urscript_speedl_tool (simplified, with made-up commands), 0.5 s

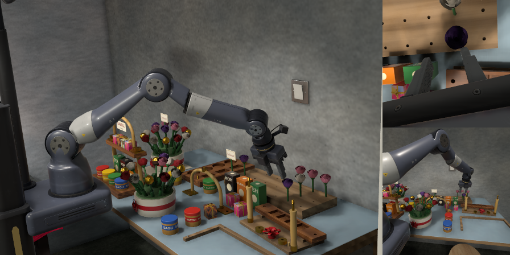R 250 596 1605, 31 90 32, 70 1 -72, 44. Base. Camera 1557, -2 25 97, 100 7 0

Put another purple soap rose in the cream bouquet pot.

speedl(in_tool([0.022, 0.033, 0.024, -0.03, -0.03, 0.00]), a=5)
rq_move(152)
set_base([0.000, 0.000, 0.000])
